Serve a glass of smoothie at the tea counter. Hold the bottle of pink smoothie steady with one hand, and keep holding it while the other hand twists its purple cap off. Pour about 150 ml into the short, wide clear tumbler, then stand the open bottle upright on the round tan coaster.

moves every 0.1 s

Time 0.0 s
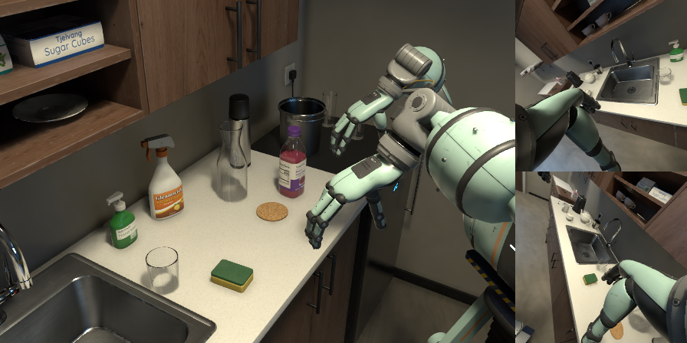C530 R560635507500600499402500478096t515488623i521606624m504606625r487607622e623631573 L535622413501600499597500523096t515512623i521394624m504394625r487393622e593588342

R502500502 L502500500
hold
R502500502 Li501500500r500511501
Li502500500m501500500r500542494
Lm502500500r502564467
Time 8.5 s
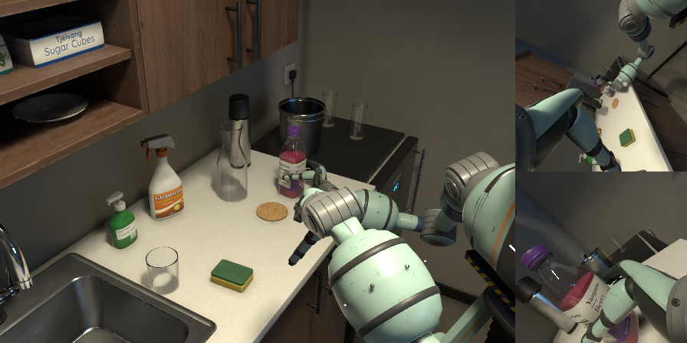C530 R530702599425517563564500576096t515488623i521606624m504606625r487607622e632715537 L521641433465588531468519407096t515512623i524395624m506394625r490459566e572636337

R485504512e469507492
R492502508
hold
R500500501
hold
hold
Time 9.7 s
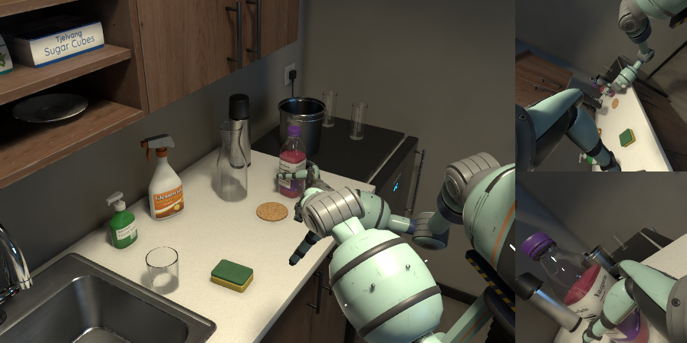C530 R526703602425517563564500577089t515494625i521598625m504599625r488599622e626716535 L521641433465588531467519407096t515512623i524395624m506394625r490459566e572636337

Rt500504500i500495500m500495500r500495500
Rt500504500i500495500m500495500r500495500
Rt500505500i500495500m500495500r500495500
Ri500495500m500495500r500495500
Rt500504500i500495500m500495500r500495500
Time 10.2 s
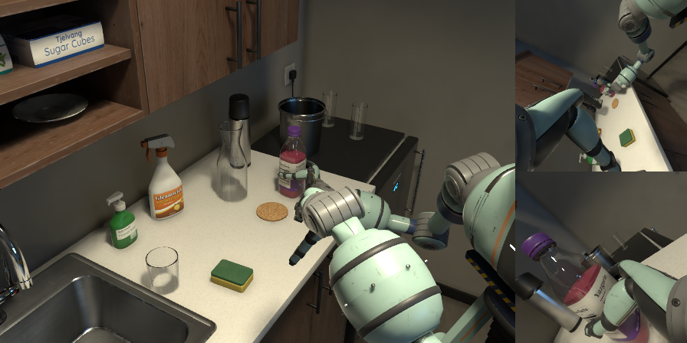C530 R526703602425517563564500577073t515503624i521590625m504591625r488591622e626716535 L521641433465588531467519407096t515512623i524395624m506394625r490459566e572636337

Rt500504500i500495500m500495500r500495500
Rt499500500i500495500m500495500r500495500
Rt500499500i501500500m500495500r500499500
Rt500512500i500494500m500498500r500499500
Rt502532497i499485499m500494499r500497500
Rt503548490i499475497m500488498r500494500
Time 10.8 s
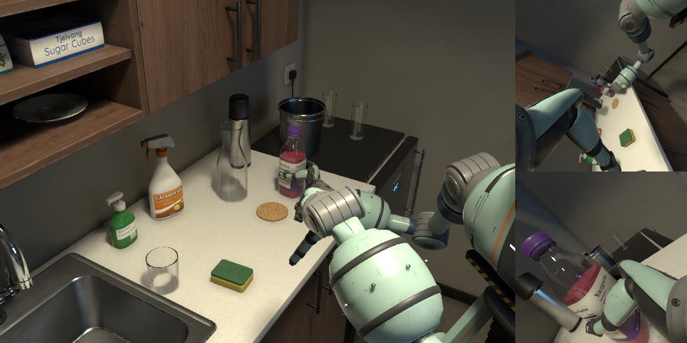C530 R526703602425517563564500577066t515506624i521586625m504587625r488587622e626716535 L521641433465588531467519407096t515512623i524395624m506394625r490459566e572636337

Rt503548489i499473496m500486498r500493500
Rt504549488i499470495m500484497
Rr500492500
hold
hold
R502487497500498500500 L502499500499503501500
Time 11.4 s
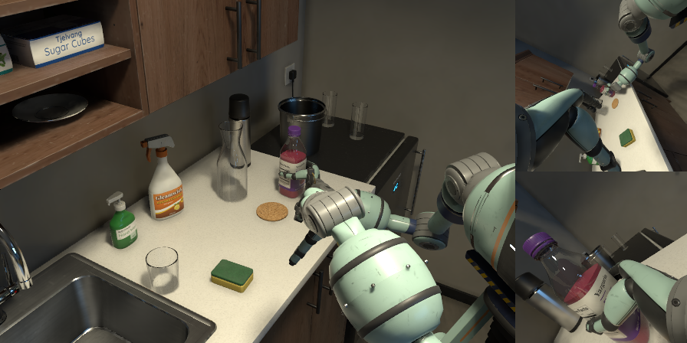C530 R526703602425517563564499577065t515507625i520586625m504587625r487587622e626716535 L521641433465588531467519407096t515512623i524395624m506394625r490459566e572635337

R501475492501496500500 L502499501497507503500
R499463481503492501500e496495508 L503499501495511504500
R498461469504488501500e500494508 L503499499494514505500
R497470457505485501500e505496504 L503499498494516506500
R496482450505484500500e506499500 L503499499494516506500
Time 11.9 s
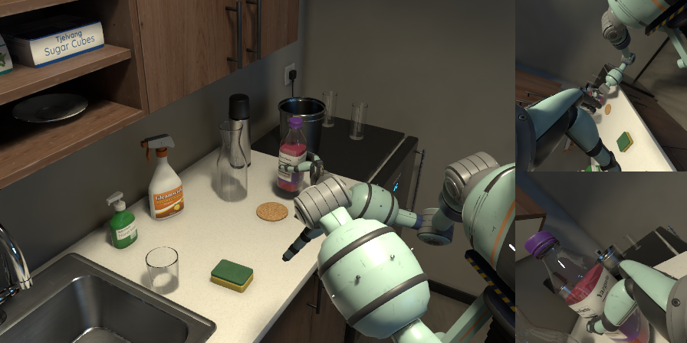C530 R524689589415514551551495586065t514507625i520586625m503587625r487587622e631714537 L521641433465588531448509415096t515512623i524395624m506394625r490459566e570634343

R494492447505483500500e506500499 L503499500493515505500
R493493447505483500500e504500500 L503499500493515505500
R493495447505483500500e502500500 L503499500493516506500
R494496447505483501500e500500500 L503499500493516506500
R494497446505483501500e497500501 L503499499493515506500
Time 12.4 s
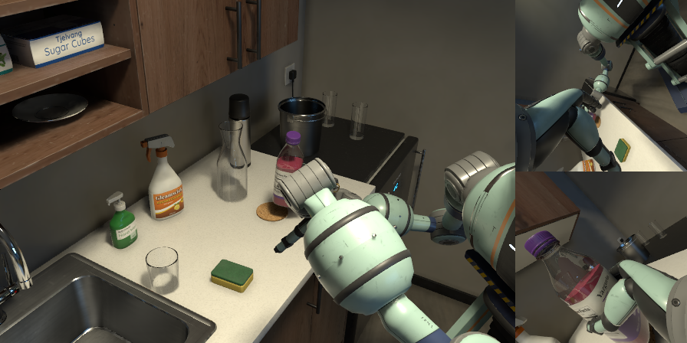C530 R519687561404511525523486596065t514507625i519586625m503587625r487587622e638713536 L521641433465588531426494433096t515512623i524395624m506394625r490459566e568630351

R494498446506483500500e494500502 L503499500493515505500
R493498447506483500500e490501503 L502499500493515505500
R493499447505482500500e487501503 L503499500494516506500
R493499448505483500500e484501503 L503499500494516506500
R493499447505483500500e481501504 L503499500493515506500e499487521
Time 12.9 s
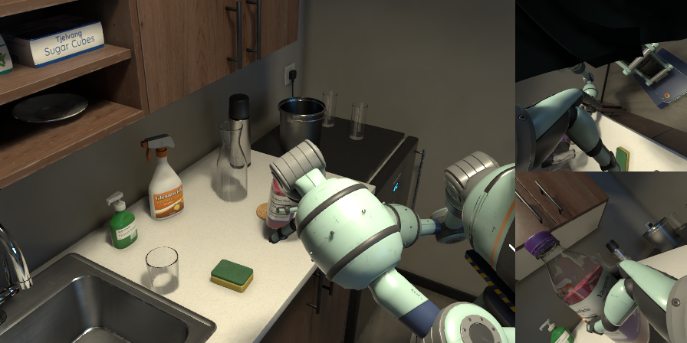C530 R514688532401510496494477597065t514507625i519586625m503587625r487587622e639713537 L521641433465588531411480459096t515512623i524395624m506394625r490459566e567626359

R492498446505482500500e477501504 L503499500493515506500e501483520
R492499447505482500500e474502503 L503499500493515506500e502483518
R493498448506483500500e471502503 L504499500493516505500e502484519
R493499447506483500500e468502503 L504499500493516505500e502484519
R492499447505482500500e465502502 L503499499494515506500e502486519
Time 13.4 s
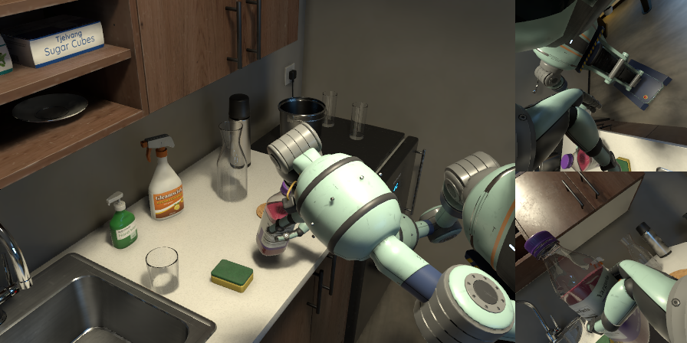C530 R509688503406513467465468588065t514506625i519586625m503587625r487587622e632713539 L521641433465589531406467488096t515512623i524395624m506394625r490459566e568616365

R492499446505482500500e463501501 L503499500494515506500e503487518
R492499446506482500500e460500500 L503499500494516506500e503488519
R492498447506482500500e458499499 L503498500493516506500e503489519
R491499447506481499500e456498498 L504499500493516506500e503491518
R491499449506481499500e454496497 L504499500493515506500e501494517
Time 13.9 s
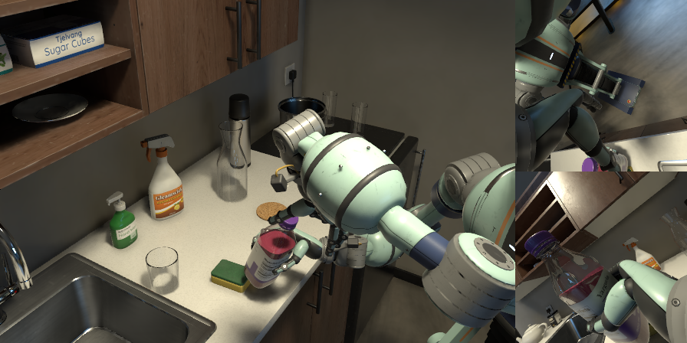C530 R504690473421518441439460569065t514506625i519586625m503587625r487587622e617713539 L521641433465588531411458519096t515512623i524395624m506394625r490459566e571607370

R492499451506481500500e454493498 L503499500493515506500e500498516
R493500456506481500500e456490499 L503500500494516505500
R494500466505484500500e461489500 L504500500494516505500
R496499475504487500500 L504499500493515506500
R498498483504490500500 L504499500494512505500
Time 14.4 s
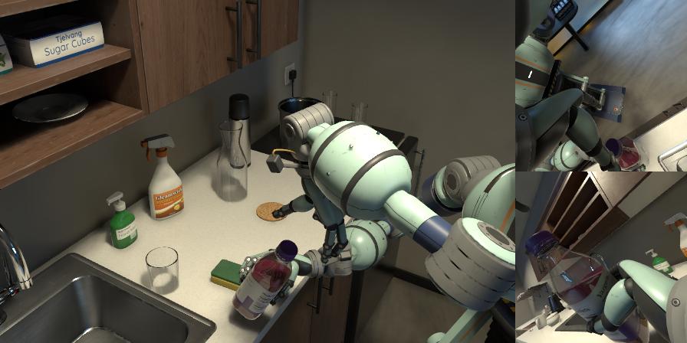C530 R500691452442524422422455544065t515506625i519586625m503586625r487587622e601709540 L520641433465588531425454547096t515512623i524395624m506394625r490459566e573604373

R499497489503493500500 L504499501496509503500
R500497495 L503499500498505502500
L503499500
hold
hold
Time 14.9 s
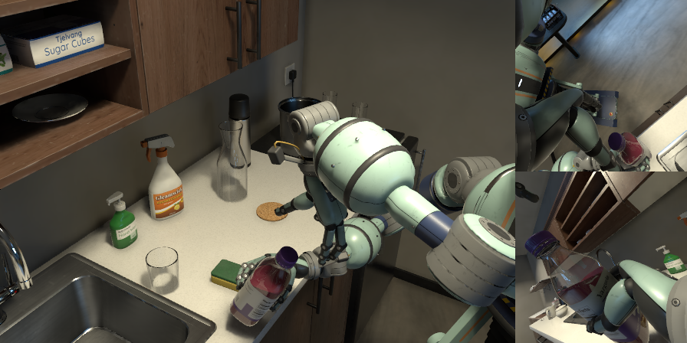C530 R499691448447526420420454538065t515506625i519586625m503586625r487587622e597707541 L521641433465589530431453555096t515512623i524395624m506394625r490459566e573603374

Rt504549487i501471495r501493499
hold
L504499500
R503497500
hold
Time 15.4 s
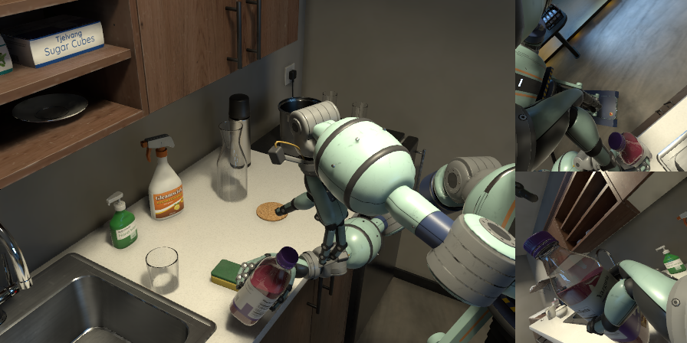C530 R499691448447526420420454538065t514506624i520586625m503586625r487587622e597707541 L521641433465588530431453555096t515512623i524395624m506394625r490459566e573603374

L504499501
R502497501
L503501501t500498501i500505501m500502500
L502508504t500495501i500508501m500505500
L500518508499499501500t500496501i500507501
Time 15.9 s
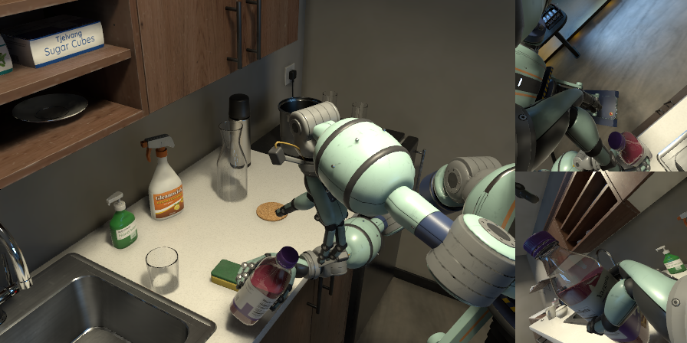C530 R499691448447526420420454538065t514506624i520586625m503586625r487587622e597707541 L521642434465588530431453555096t515510624i524400625m506396625r490459566e573604374

L497528512498498502500t500496501i500505500m500505500e492517515
L495534514498498502500t500494500i500504500m500505500e491519518
L495530512498499501500i500504500m500505500
L496522508t500495500i500504500m500505500
L498514505t500495500i500504500m500505500
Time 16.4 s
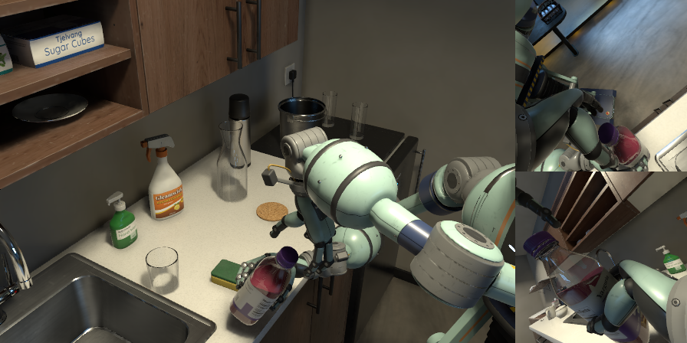C530 R499691448447526420420454538065t514506624i520586625m503586625r487587622e597707541 L517657439462589527431454555082t515502624i524407626m506404625r490459566e570610379

L499510503t500494500i500504500m500505500
L500506502i500504500m501505500
L501504501t500495500i500505500m501505500
Lt500495500i500505500m500505500
Lt500495500i500505500m500505500
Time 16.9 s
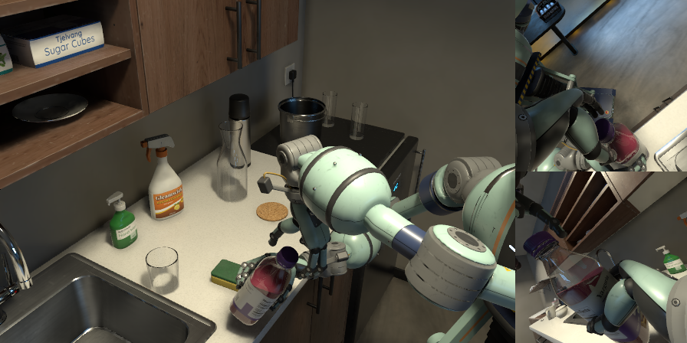C530 R499691448447526420420454538065t514506624i520586625m503586625r487587622e597707541 L516660440462589527431454555067t515494624i524414625m507411625r490459566e569613381

Lt500495500i500505500m500505500
Lt500495500i500505500m500505500
Lt500495500i500505500m500505500
Lt500496500i500505500m500505500
Lt500496500i500505500m500505500
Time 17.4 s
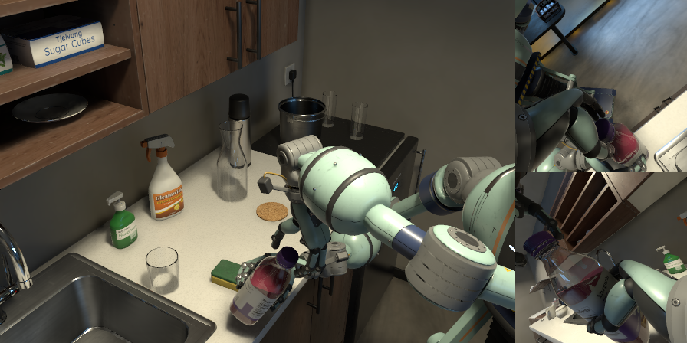C530 R499691448447526420420454538065t514506624i520586625m503586625r487587622e597707541 L516660440462589527431454555052t515487624i524422626m506419625r490459566e569613381

Lt500496500i500505500m500505500
Lt500496500i500505500m500505500
Lt500496500i500505500m500505500
Lt500496500i500505500m500505500
Lt500496500i500506500m500505500
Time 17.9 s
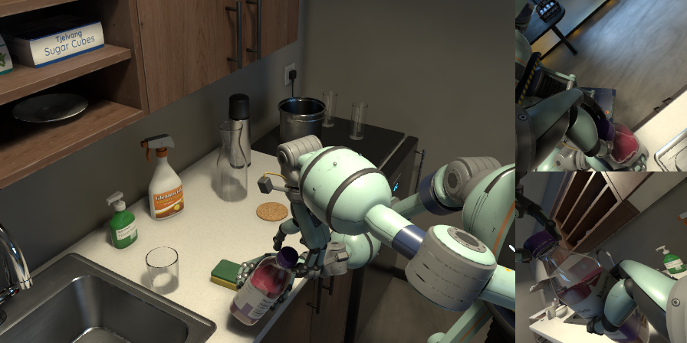C530 R499691448447526420420454538065t514506624i520586625m503586625r487587622e597707541 L516660440462589527431454555039t515482624i524429626m506427625r490459566e569613381

Lt500496500i500506500m500505500
Lt500501500i500501500m500505500
Lm500505500
Lt500492499i499505499m500502499
Lt501480496i499511497m500506497r500500497
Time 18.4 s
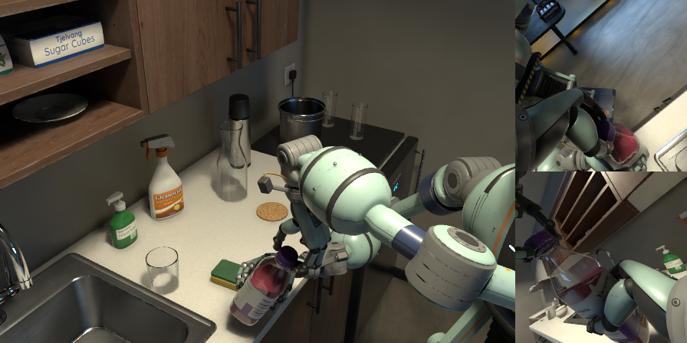C530 R499691448447526420420454538065t514506624i520586625m503586625r487587622e597707541 L516660440462589527431454555036t515482625i524431626m506432626r490459566e569613381

Lt502476495i499512497m500508497
Lt502478495r500500497
Li498512497m499509497r500500497
Lr500500497e495514505
Rt506549487 Lr500500497e493519505
